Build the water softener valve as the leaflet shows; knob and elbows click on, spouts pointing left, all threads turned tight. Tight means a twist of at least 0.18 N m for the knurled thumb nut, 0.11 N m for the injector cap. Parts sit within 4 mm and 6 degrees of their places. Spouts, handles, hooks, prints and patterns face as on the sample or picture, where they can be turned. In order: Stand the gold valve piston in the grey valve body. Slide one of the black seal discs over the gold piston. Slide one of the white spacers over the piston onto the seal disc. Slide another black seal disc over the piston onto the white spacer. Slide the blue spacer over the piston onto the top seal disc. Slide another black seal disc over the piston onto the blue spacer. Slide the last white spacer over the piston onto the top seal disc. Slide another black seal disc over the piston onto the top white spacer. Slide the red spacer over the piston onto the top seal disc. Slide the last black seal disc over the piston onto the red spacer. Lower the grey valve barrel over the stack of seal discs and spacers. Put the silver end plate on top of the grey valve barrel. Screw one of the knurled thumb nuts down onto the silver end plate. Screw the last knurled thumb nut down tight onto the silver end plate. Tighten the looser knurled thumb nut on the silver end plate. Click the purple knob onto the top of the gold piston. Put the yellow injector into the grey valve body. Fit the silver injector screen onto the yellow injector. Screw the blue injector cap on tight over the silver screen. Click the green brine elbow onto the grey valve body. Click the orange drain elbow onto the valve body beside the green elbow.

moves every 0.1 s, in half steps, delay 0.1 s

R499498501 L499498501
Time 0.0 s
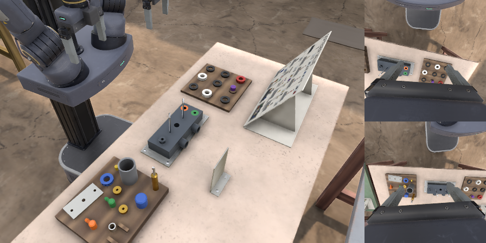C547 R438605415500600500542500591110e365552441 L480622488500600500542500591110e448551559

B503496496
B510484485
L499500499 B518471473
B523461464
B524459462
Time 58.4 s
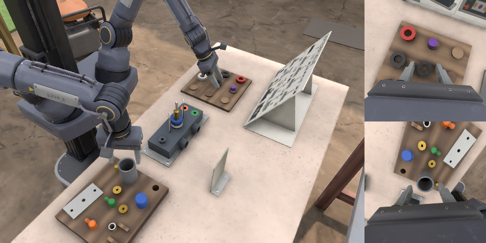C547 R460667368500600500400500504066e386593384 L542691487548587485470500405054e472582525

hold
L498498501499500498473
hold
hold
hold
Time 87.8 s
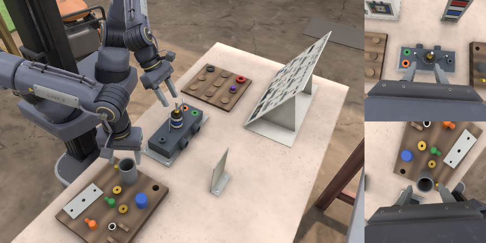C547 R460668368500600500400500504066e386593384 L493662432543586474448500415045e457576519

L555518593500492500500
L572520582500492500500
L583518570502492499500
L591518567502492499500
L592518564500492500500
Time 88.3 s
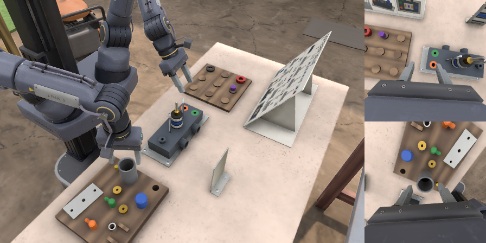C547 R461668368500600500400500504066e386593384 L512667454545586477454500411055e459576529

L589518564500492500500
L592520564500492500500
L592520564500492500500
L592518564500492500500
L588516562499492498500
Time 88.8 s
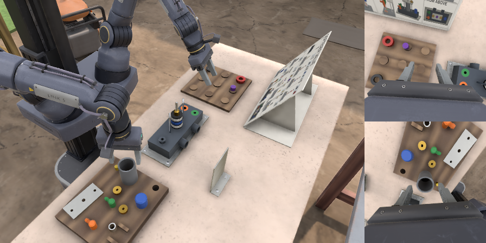C547 R461668368500600500400500504066e386593384 L534673469546587480460500408055e464578531

L588518562499492498500
L588518562500492500500
L588518562502492499500
L575516554501492497500
L560512545499494498500
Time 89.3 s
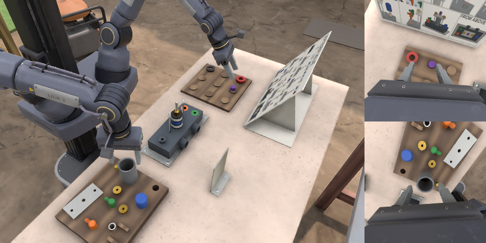C547 R461667368500600500400500504066e386592384 L559678486547587484467500406055e476584532

L537514528500496500500
L518518512
L504514502
L499504503
hold
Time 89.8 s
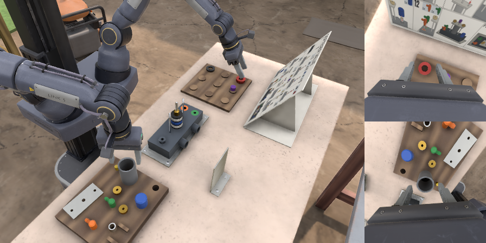C547 R461667368500600500400500504066e386592384 L568682493548587485470500405055e482589532

hold
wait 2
L497498499
hold
L499496498
hold
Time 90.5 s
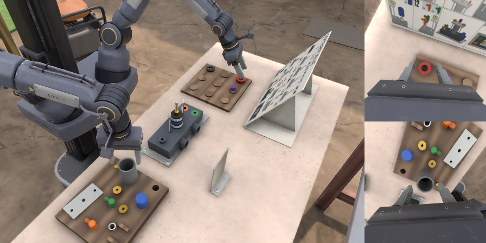C547 R461667368500600500400500504066e386592384 L568682492548587485470500405055e482589532

hold
hold
L498512501
L497524502
L497530502
L498532501
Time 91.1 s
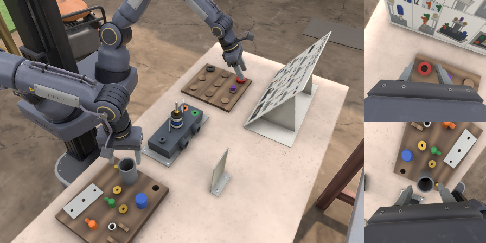C547 R461667368500600500400500504066e386592384 L568685492548587485470500405055e483590532

L498528501
L498520501
L498508501
hold
hold
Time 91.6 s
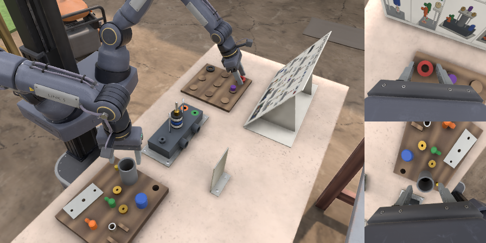C547 R461667368500600500400500504066e386592384 L568691492548587485470500405055e486592530

L497498499500500500473
hold
hold
hold
hold
hold
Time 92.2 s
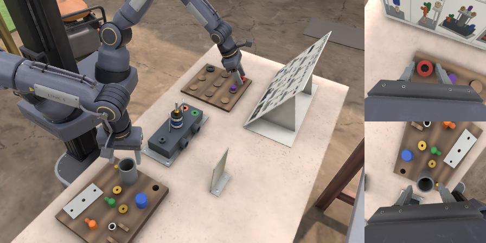C547 R461667368500600500400500504066e386592384 L568691492548587485470500405045e486592530

hold
hold
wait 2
L497482499
L491466494
L469460470500504500500
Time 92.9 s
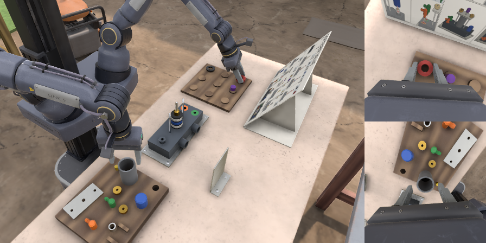C547 R461668368500600500400500504066e386592384 L568689492548587485470500405039e485591530

L449462447500506500500
L436462434500506500500
L430460429500508500500
L431462430500508500500
L434462431500508500500
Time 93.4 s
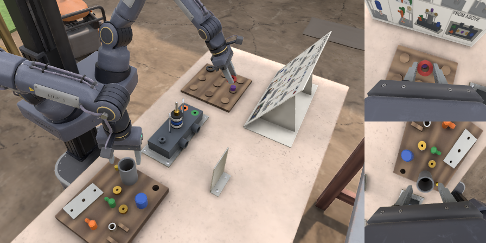C547 R461668368500600500400500504066e386592384 L553679477547586482465500406039e476584528

L429460427498508501500
L431460430500508500500
L431462430500506500500
L433462429500506500500
L430460429500508500500
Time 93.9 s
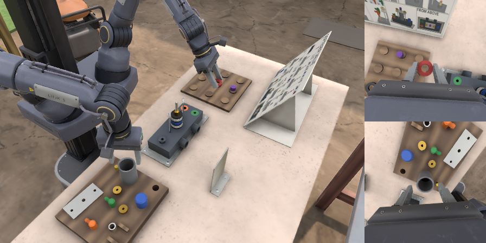C547 R461668368500600500400500504066e386592384 L535668457546586479459500409039e468580525

L430460429500508500500
L433462429498508501500
L433462429498508501500
L431462430500508500500
L431460430500508500500
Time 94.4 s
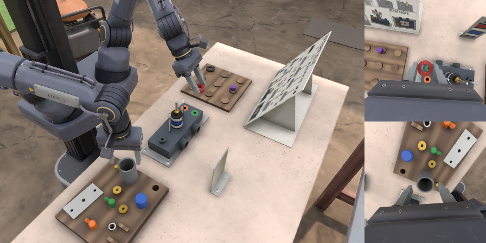C547 R461668368500600500400500504066e386593384 L516658437544586476452500412039e463578520

L433462434500506500500
L439468439500506500500
L450480449500506500500
L461494461
L477510479498502501500
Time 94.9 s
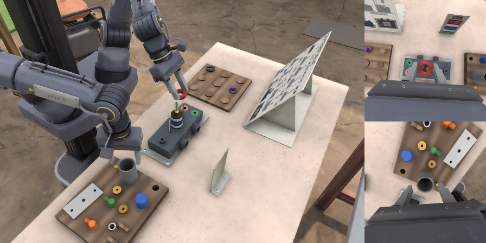C547 R461668368500600500400500504066e386592384 L500650421543587474447500415039e461578511

L491520494
L499514503
hold
hold
hold
hold
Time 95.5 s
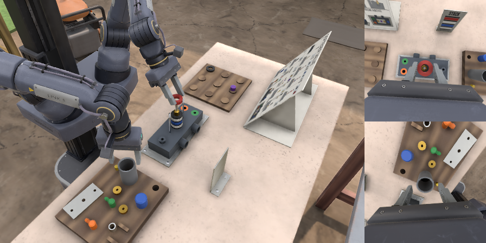C547 R461668368500600500400500504066e386592384 L499653419542587473447500415039e461578508

hold
hold
L500498504
hold
L499500503
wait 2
L499510503
L499524503
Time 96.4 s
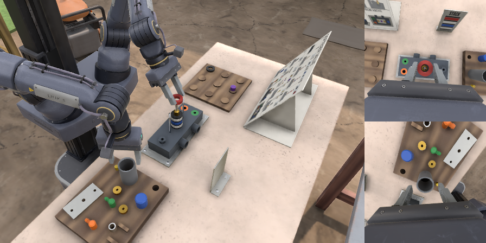C547 R461668368500600500400500504066e386592384 L499654419542587473447500415039e461578508

L498536501
L498540501500502500500
L498534501
L499524503
L499518503
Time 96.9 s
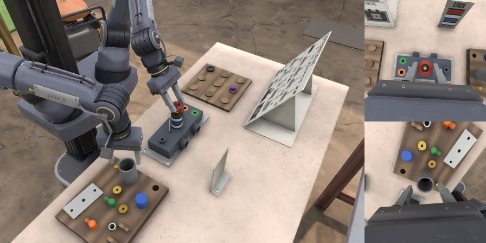C547 R461668368500600500400500504066e386593384 L499663419542587473446500416039e462579505

L499516503
L499516503
L498516504
L498516501
L498512501
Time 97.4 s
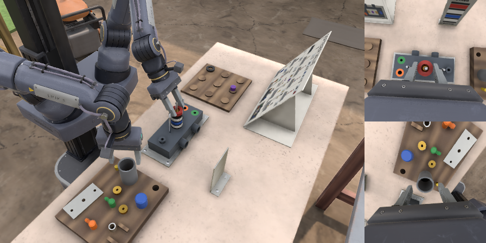C547 R461668368500600500400500504066e386592384 L499668419542587473446500416039e463580504

L499508503
hold
L499502503
hold
L499502503500500500510
L499502503500500500506
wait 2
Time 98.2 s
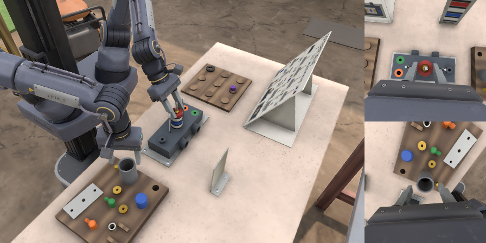C547 R461668368500600500400500504066e386593384 L499669419542586472446500416039e463580503

hold
hold
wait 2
L497496502
L488486508
L478472517
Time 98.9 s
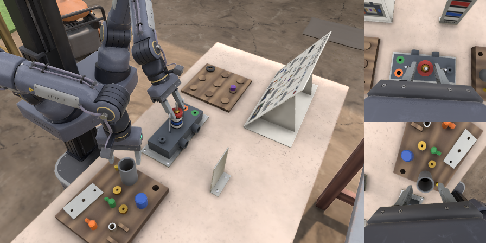C547 R461668368500600500400500504066e386592384 L499669419542587473446500416045e463580503

L472460530
L472458542
L494476561500496500500
L521498577500492500510
L539512589500492500500
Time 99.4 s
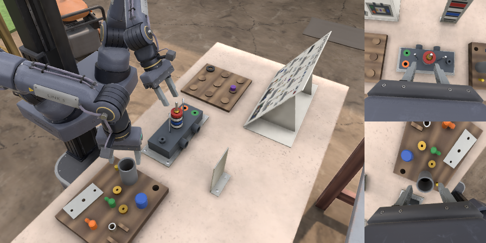C547 R460667368500600500400500504066e386592384 L493661428542586473447500415045e459577514

L545518595500492500500
L548520595500492500500
L549522597502492499500
L548520595502492499500
L548520595500492500500
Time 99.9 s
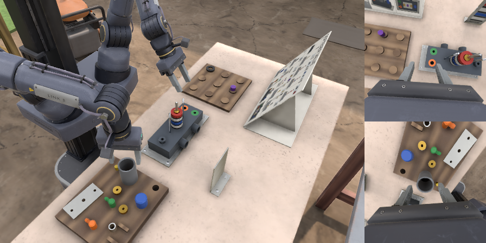C547 R461668368500600500400500504066e386593384 L506666453544586476453500412055e457576530

L548520593500492500500
L548520595500492500500
L549520597500492500500
L547520594500492500500
L547520594500490500500
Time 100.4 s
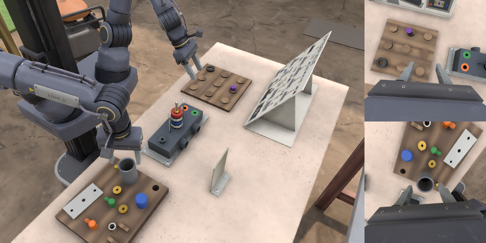C547 R461667368500600500400500504066e386593384 L520673481546586480460499408055e453576543

L548520595502490499500
L548520593502492499500
L546520589500492500500
L538516578500494500500
L530514564502494499500
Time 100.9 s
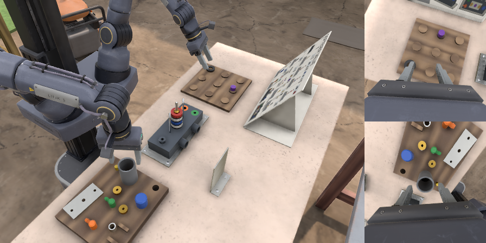C547 R461667368500600500400500504066e386593384 L533679505547587484468499405055e454577544

L519516540
L508518519
L502512506500500500500
L498504501
hold
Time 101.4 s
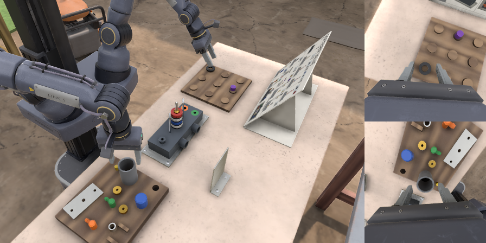C547 R461668368500600500400500504066e386593384 L537683513548587485470500405055e456578544

hold
hold
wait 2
L497498499
hold
hold
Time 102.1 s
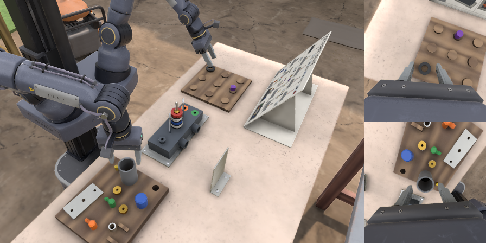C547 R461667368500600500400500504066e386593384 L536683513548587485470500405055e456578544

hold
L500510500
L500522500
L498530501
L497532502
L497526499
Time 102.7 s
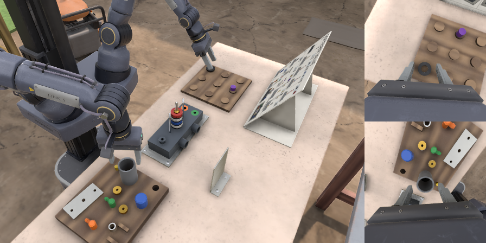C547 R461668368500600500400500504066e386593384 L537687513548587485470500405055e460578542

L498518501
L498508501
L498502501
hold
L498498501500500500473
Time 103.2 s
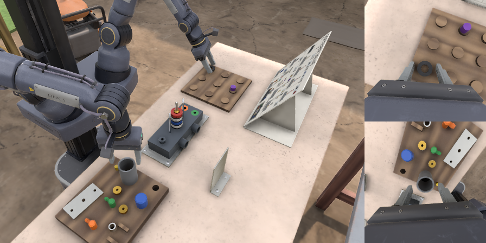C547 R461667368500600500400500504066e386593384 L536691512548587485470500405055e463579540

hold
hold
hold
hold
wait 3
L499484498
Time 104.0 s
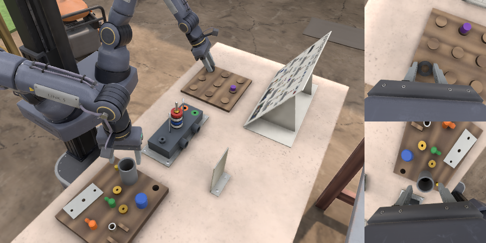C547 R461667368500600500400500504066e386593384 L536691512548587485470500405039e463579540

L495468489
L482460461500504500500
L471462433500506500500
L466464417500506500500
L462460408500508500500
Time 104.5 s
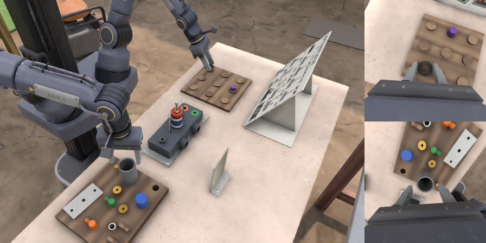C547 R461667368500600500400500504066e386593384 L533684505547587484468500405039e458577541

L460460409500508500500
L461462411498508501500
L460462409498508501500
L460462409500508500500e507500486
L463462410500508500500
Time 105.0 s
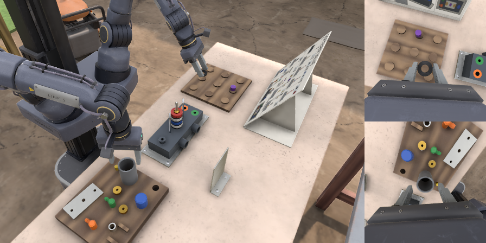C547 R461668368500600500400500504066e386593384 L523674480546587481461500408039e455576538

L463460410500508500500
L461460406500508500500
L461462411499508498500
L461462411497508499500
L461460411498508501500
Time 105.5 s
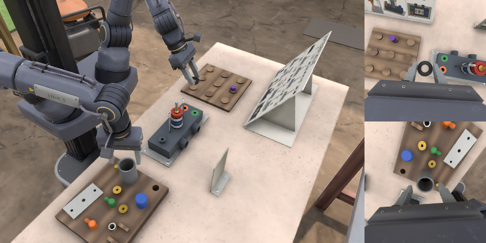C547 R461668368500600500400500504066e386593384 L513663455545587478455501411039e458576531

L463460410500506500500
L463462410500506500500
L462462412500508500500
L465466420500508500500
L471478433497506499500
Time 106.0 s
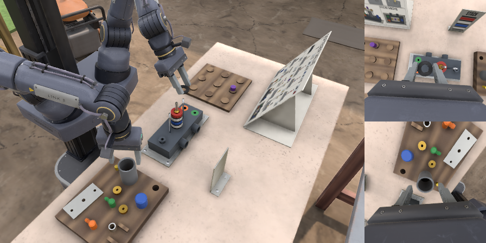C547 R461668368500600500400500504066e386593384 L502652428543587475448501414039e460577514

L477494450497504499500
L487510473
L495520492
hold
L499504503
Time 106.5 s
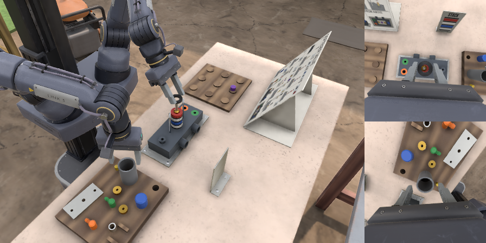C547 R461668368500600500400500504066e386593384 L498654419542586473446500416039e461578508

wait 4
L500498504
hold
hold
L499498503
hold
hold
L499510503
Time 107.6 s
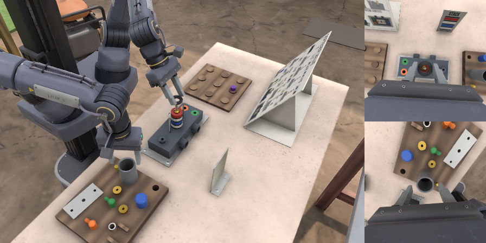C547 R461668368500600500400500504066e386593384 L499654419542586473446500416039e461578508

L499524503
L499538503
L499542503
L499534503
L499526503
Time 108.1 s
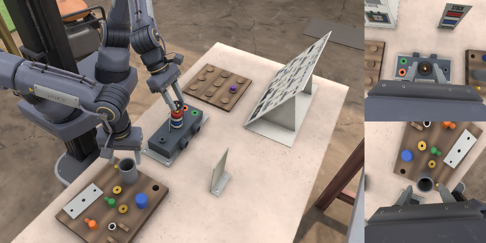C547 R461668368500600500400500504066e386593384 L499661419542586473446500416039e461579506

L498518501
L498516501
L498516504
L499514503
L499514503501500502500
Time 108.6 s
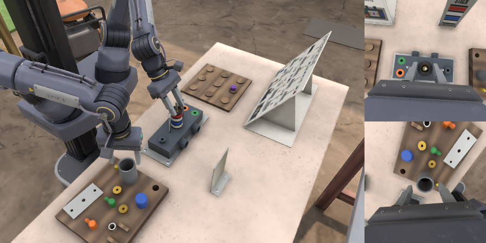C547 R460667368500600500400500504066e386592384 L499666419543586472446500416039e462580504

hold
hold
L499510503
L499508503
L499504503
L499500503501500502510
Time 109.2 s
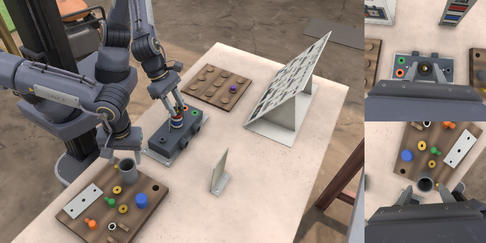C547 R461668368500600500400500504066e386593384 L499666419543586473446500416039e462580504

L499498503501500502506
hold
hold
L497496502
L492484505
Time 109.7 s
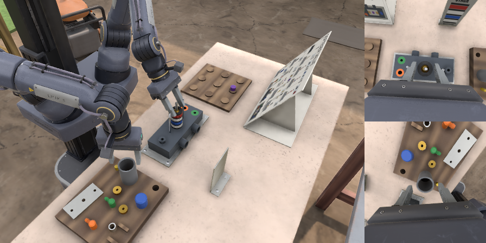C547 R461667368500600500400500504066e386593384 L499666419542587473446500416045e462580504

L484470513
L478454521
L477446527
L492456536501496502500
L512474545503492505500
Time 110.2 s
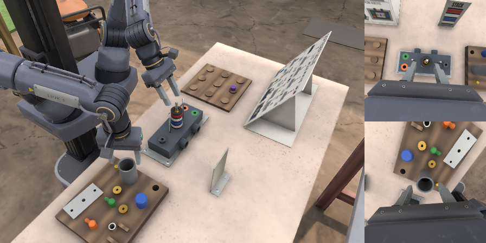C547 R460667368500600500400500504066e386593384 L495655425542587474447500415045e459577513

L535498551507484510500
L553516556507476515492
L568528561508472516500
L573530565508474516500
L576532565505474516500
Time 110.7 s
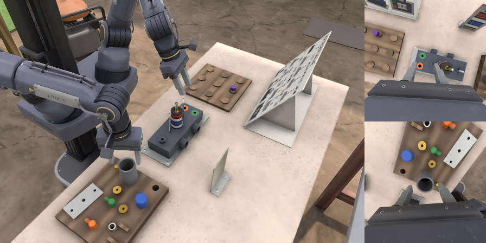C547 R461668368500600500400500504066e386593384 L507659438535592486463500407037e462578516

L574532566505474516500e527512497
L573532565504474517500e529514493
L574532562504474517500
L575532564504474517500
L572530563501474516500
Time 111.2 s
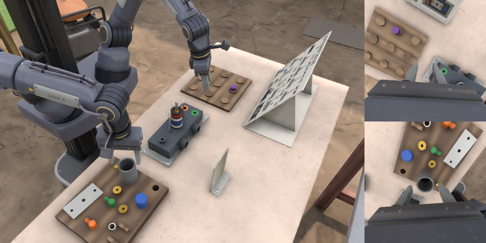C547 R461667368500600500400500504066e386592384 L528668455522597497487500401037e470581516

L573530565501474516500
R499500503 L574532562501474516500
R499516503 L571530559498474516500
R499534503 L568528556498476516500
R498546504 L556524550499480513500
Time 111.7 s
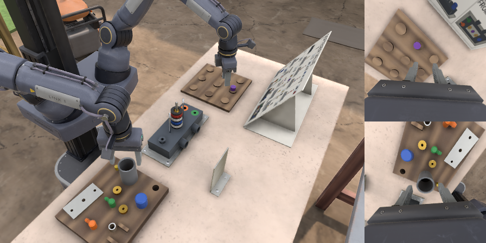C547 R461670368500600500400500504066e386593384 L548676471506600500512500401037e483590515

R498546501 L542520535499484510500
R498538501 L524518522499490506500
R498528501 L511520510
L502512503
L498504501
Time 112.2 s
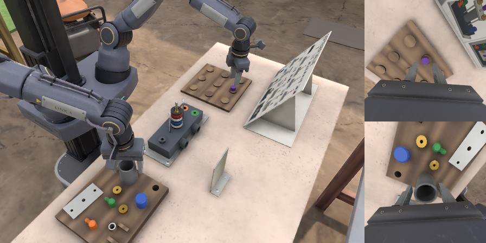C547 R461680368499600500400499504066e388595382 L556682478500600500521500402037e492598515

R498498501
R498500501501500497473 L498498501
hold
R498498501500500500500
hold
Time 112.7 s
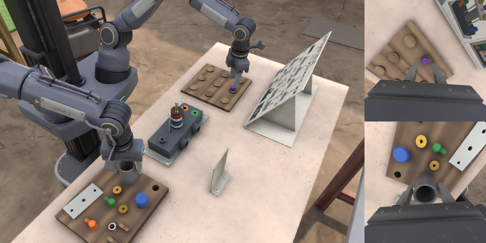C547 R461681368501600500400501504057e387595381 L556682478500600500521500402037e492598515

hold
hold
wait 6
R498482501 L497498499
R498464501
R503446508
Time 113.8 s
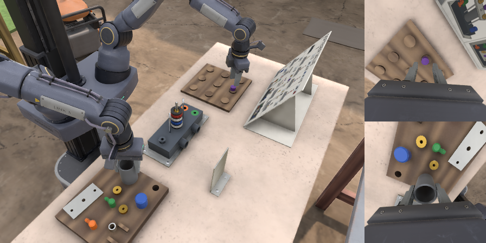C547 R461678368500600500400500504051e387595382 L556682478500600500521500402037e492598515

R508438516500502500500
R521442532500508500500
R532450549500516500500
R541456564500520500500
R550458573500522500500
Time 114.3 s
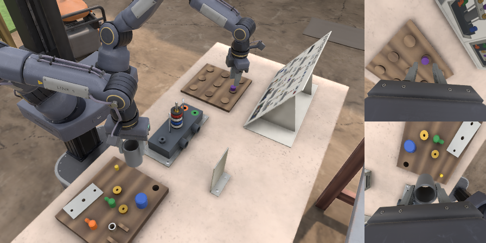C547 R468663378500600500401500514051e390591387 L556682478500600500521500402037e492598515

R553456578500522500500
R553456578500522500500
R552456576500522500500
R552456576500522500500e555506522
R551456579502522499500e558508524
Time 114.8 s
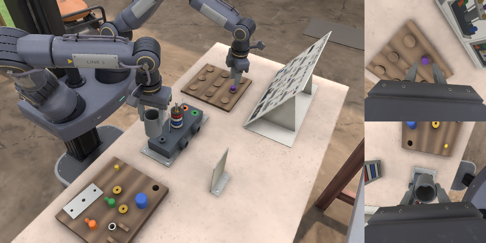C547 R481652397500600499406500533051e401590392 L556682478500600500521500402037e492598515

R550458577502522499500
R550458573500522500500
R545464566499520498500
R535478554499514498500
R523494540500510500500
